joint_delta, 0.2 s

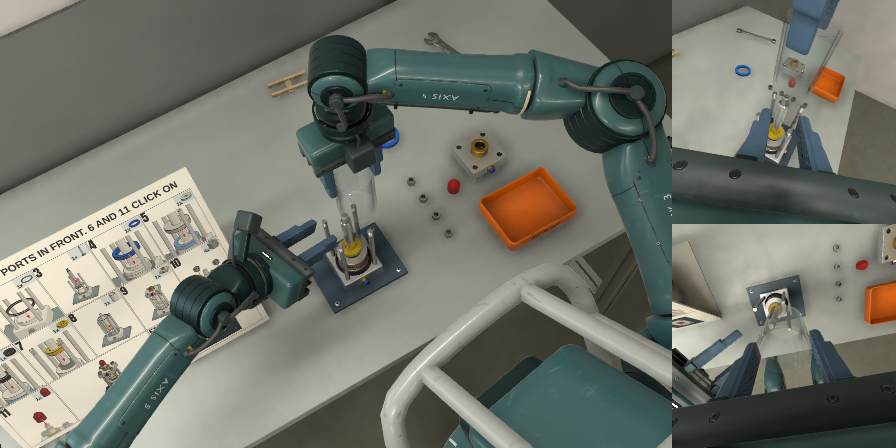R joints 113 14 -91 73 -70 100 60, 493 -33 265, 1 1 -100, 1 -100 -1, 56. L joints 91 53 -90 115 -74 30 -17, 473 40 196, 30 -83 -47, -94 -34 0, 28. Torso joints 337. Base. Camera 43 138 1019, 46 -14 -88, -47 -88 -11

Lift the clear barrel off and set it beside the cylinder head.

R489583493549484499463490 L504475489490473487529500
